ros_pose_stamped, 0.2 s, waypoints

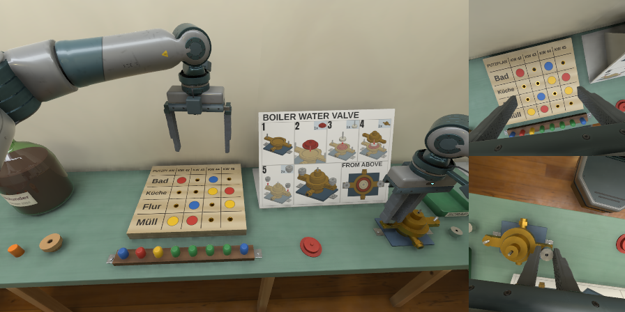R 511 -404 74, 0 0 -100, -10 100 0, 26. L 625 114 208, 0 0 -100, 0 -100 0, 128. Base. Camera 141 3 564, 78 4 -62, 4 -100 0
right_pose: {position: {x: 0.5109, y: -0.4039, z: 0.0743}, orientation: {x: 0.049, y: -0.999, z: 0.001, w: 0.001}}
right_gripper: {position: 0.0258}
left_pose: {position: {x: 0.6245, y: 0.1141, z: 0.2084}, orientation: {x: -1.000, y: -0.001, z: 0.001, w: 0.001}}
left_gripper: {position: 0.1280}
base: {forward: 0.0000, left: 0.0000, turn_left: 0.000}

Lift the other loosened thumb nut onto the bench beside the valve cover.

right_pose: {position: {x: 0.5118, y: -0.4042, z: 0.0760}, orientation: {x: 0.207, y: -0.978, z: 0.001, w: 0.001}}
right_gripper: {position: 0.0159}
left_pose: {position: {x: 0.6245, y: 0.1140, z: 0.2084}, orientation: {x: -1.000, y: 0.000, z: 0.001, w: 0.000}}
base: {forward: 0.0001, left: 0.0000, turn_left: 0.001}
